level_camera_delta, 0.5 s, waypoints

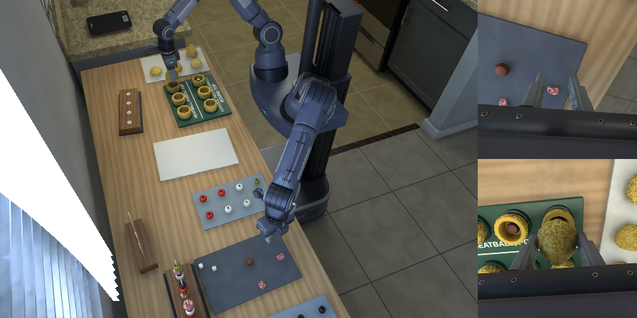R -298 1085 1349, 0 100 0, -35 0 94, 54. L 107 1117 585, 0 100 0, 84 0 55, 33. Base. Camera 1191, 0 78 63, 100 0 0

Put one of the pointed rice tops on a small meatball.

R500500500500500500499 L525526454500502500500 B500500500
